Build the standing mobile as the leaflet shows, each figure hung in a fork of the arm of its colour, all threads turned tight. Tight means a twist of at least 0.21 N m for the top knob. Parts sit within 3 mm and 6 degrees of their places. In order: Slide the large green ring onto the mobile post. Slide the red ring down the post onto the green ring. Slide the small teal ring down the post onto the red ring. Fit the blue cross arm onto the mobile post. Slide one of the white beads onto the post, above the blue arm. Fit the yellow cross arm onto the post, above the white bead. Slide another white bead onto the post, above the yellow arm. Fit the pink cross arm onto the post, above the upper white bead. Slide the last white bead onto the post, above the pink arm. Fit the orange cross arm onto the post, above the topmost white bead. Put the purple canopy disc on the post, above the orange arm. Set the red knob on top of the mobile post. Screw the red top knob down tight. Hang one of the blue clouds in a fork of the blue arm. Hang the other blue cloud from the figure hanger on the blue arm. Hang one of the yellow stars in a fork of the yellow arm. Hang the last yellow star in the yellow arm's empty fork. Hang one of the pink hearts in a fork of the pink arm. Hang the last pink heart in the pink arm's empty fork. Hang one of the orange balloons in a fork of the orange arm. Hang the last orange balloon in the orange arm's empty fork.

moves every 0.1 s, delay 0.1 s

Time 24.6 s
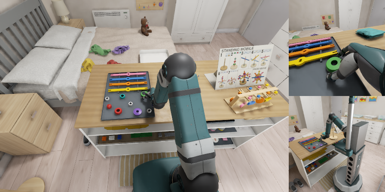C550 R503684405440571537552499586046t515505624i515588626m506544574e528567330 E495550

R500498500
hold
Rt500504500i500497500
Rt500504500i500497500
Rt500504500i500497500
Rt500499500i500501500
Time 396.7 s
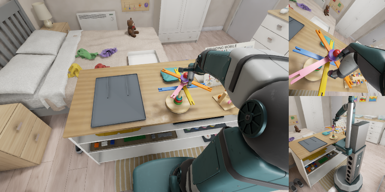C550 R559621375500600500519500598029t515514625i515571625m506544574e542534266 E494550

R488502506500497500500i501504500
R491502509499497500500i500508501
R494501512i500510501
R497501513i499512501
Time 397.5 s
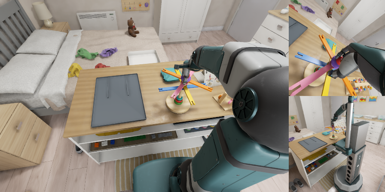C550 R556621381500600500515500599033t515514625i517581626m506544574e543535271 E495550

R514500501500503500500i497504500
R512500497500503500500i497499500
R510500495500503500500i498496500
R508500491i499494500
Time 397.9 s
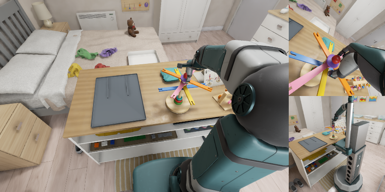C550 R560621382500600500519500598038t515514625i514589625m506544574e543535273 E494550

R506500489500501500500i500492500
R502500487500501500500i501490500
R498500487i502489500
R493500488500499500500i503487500
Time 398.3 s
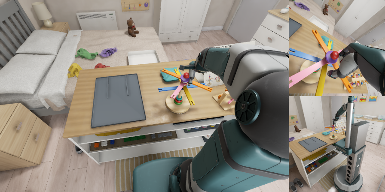C550 R562621378500600500521500598037t515514625i512588625m506544574e542535269 E495550

R490500491499498500500i503487500
R487500495499497500500i503489500
R486501499500496500500
R486502504500496500500i503499500
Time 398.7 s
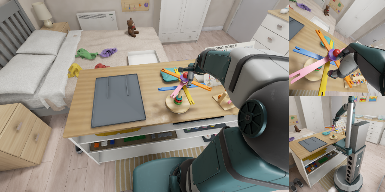C550 R559621375500600500519500598029t515514625i514572625m506544574e541534266 E494550

R487502508499496500500i502504500
R491501511499497500500i501507501
R494501512i500510501
R498501513i500512501
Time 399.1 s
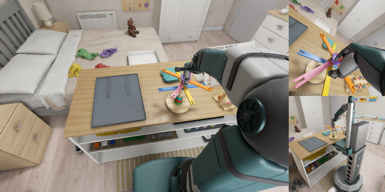C550 R555621377500600500515500599028t515514625i517570624m506544574e542534267 E494550

R503501514i499514501
R508501512500501500500i499515501
R511501509500502500500i499513500
R513500504500503500500i498508500
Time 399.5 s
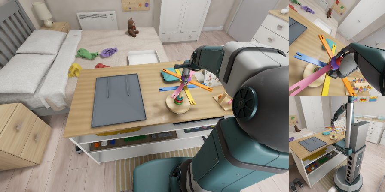C550 R556621382500600500515500599034t515514625i518583626m506544574e543535271 E495550

R513500500500503500500
R511500496500503500500i497498500
R509500493i497496500
R507500491500502500500i498494500
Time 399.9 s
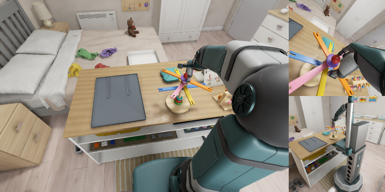C550 R560622382500600500519500598038t515514625i515589625m506544574e543535272 E495550

R504500488i499491500
R500500487i500490500
R497500487i501488500
R492500489500499500500i503487500
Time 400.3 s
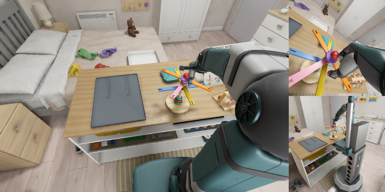C550 R562621378500600500521500598038t515514625i512589625m506544574e542535269 E494550

R489500492500498500500i503486500
R487500496499497500500i503488500
R486500499499496500500i503490500
R486501504500496500500i503497500
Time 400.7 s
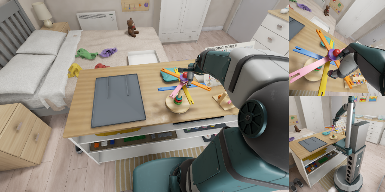C550 R559621375500600500519500598030t515514625i514574625m506544574e541534266 E495550

R487502509500496500500i502503501
R492501511i501506501
R496501513i500509501
R500501513i499511501
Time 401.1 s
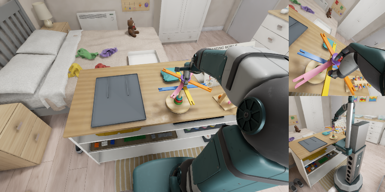C550 R555621378500600501515499599027t515514625i517569625m506544574e542534267 E494550

R503501513i499514501
R508501511499501500500i498516501
R511501509499502500500i498517501
R513501504500503500500i498514500
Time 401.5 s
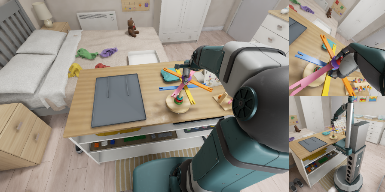C550 R557621382500600500516500599031t515514625i518577625m506544574e543535272 E494550

R514501501500503500500i497510500
R514500500500503500500i497501499
R513499503500503500500i498497500
R509500503i500493500
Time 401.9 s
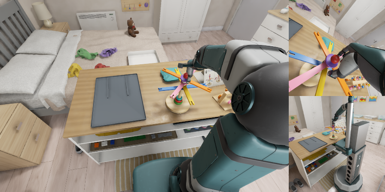C550 R561621383500600500519500598038t515514625i514589625m506544574e543535273 E494550

Ri501493500
Ri501494500
hold
R500499500
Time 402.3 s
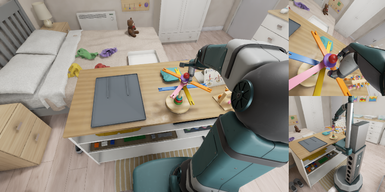C550 R563621383500600500521500598034t515514625i515581625m506544574e544535274 E495550

R500492500
R500485500500499499500
R499484501500495497500
R497488503500492495500
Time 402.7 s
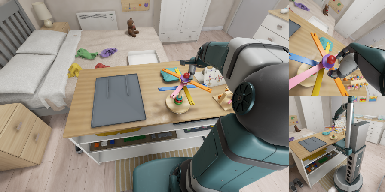C550 R563618383501600500519500598033t515514625i515580625m506544574e543535273 E495550

R494492508499489493500
R492493511499486492500
R493496510499487492500
R495500506500489493500
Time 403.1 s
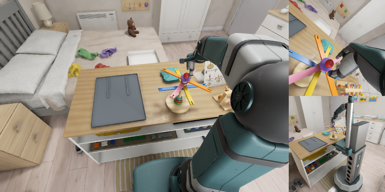C550 R561614386511599500503500600033t515514625i515580625m506544574e543535274 E494550

R497508502500493495500
R499515501500496497500
R499518500
R500516500
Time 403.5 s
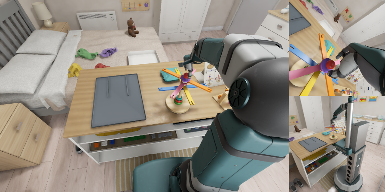C550 R560618387517598501494500600033t515514625i515580625m506544574e543535276 E495550

R499509500
R500503500
hold
hold
hold
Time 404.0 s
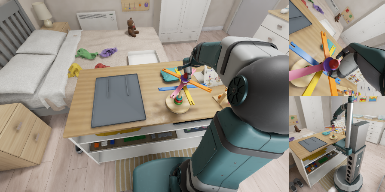C550 R560621387517598501494500600033t515514625i515580625m506544574e544535277 E495550

Rt500497500i501504501m500500504
Rt500489501i502512501m499503521
Rt500481500i504520500m498525542
Rt500480499i505519498m498548544
Rt500484498i504512498m499558529
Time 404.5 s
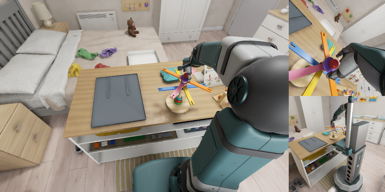C550 R560621387517599501494500600051t515504625i517592627m505547596e544535277 E494550

Ri503506498m500546514
Ri501503499m500522501
hold
hold
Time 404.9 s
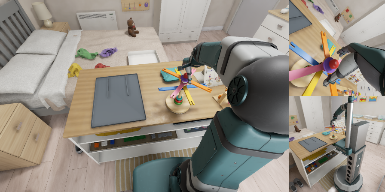C550 R560621387517599501494500600096t515488623i521605624m504604625e544535277 E495550

R499500500500497498500t500514501i500486501m500490500
R499500500501494496500t500517501i500483501m500487500
R499500499502491493500t500515501i500485501m500488500
R498500499502489491500t500512500i500487500m500488500
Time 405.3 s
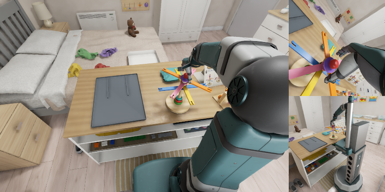C550 R560621387520598502490500599082t515499624i521594625m504597625e543535277 E494550

R498501499502487490500t500513500i500487500m500488500
R498500500502488490500t500513500i500488500m500488500
R499500500501491493500t500511500i500495500m500488500
R499500499501494495500t500503500i500495500m500495500
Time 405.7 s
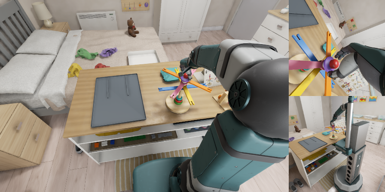C550 R560621387532594510473499596051t515514624i521578625m504583625e543535275 E495550

Rt500502500m500495500
Ri500498500m500499500
Rt500509498i500494499m500496499
Rt500503500i500497500m500499500
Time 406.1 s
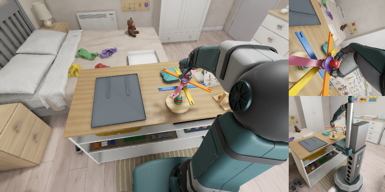C550 R560621387535593512468500595041t515519624i521574625m504576625e543535275 E495550

Rt500509498i500494499m500496499
Rt500497501i500503501m500499501
hold
Rt500495501
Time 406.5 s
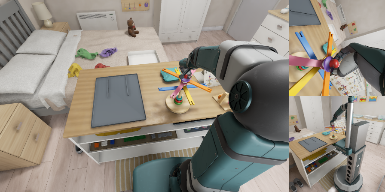C550 R560621387535593512468500595032t515524624i521569625m504573625e543535275 E495550

Rt500498500
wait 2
Rt500505500i500493500m500494500
hold
Rt500505500i500493499m500494499
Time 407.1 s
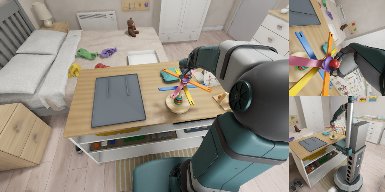C550 R560621387535593512468500595036t515521624i521572626m504572626e543535275 E495550

Rt500504500i500498499m500494499
Rt500499500m500495500
Rm500496500
Rt500507498i500495499m500499499
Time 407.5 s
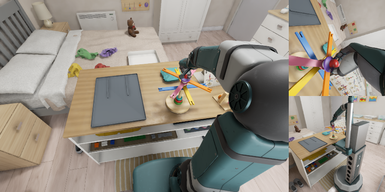C550 R560621387535593512468500595028t515524625i521568625m504565626e543535275 E494550

Rt501518496i499489498m500497498
Rt502522494i499486496m500495497
R500500500m500494498
Rt502520494i500485495m500493497
Rt502521494
Rt502522494
Rt502523493i499485495m501493498
R500502500500502501500i499484495
R501504501499504503500t502524493
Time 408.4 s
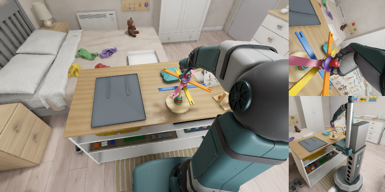C550 R560621387535593512468500595024t515526624i522566625m504564625e543535275 E495550

R501504500500507506500t502526491i499483494m500492497
R501504500501510508500t503528490i498481493
R502504500501513510500
R503504500501514512500m501491497
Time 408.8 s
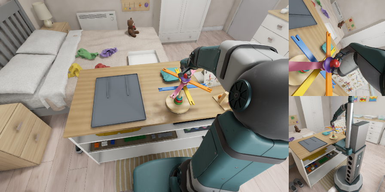C550 R560622387528596510479496598024t513527624i521566625m504564625e543535275 E494550

R503504500502515512500t507527491i499481494
R503504500502515512500
R503504500502516513500
R503505500502516513500
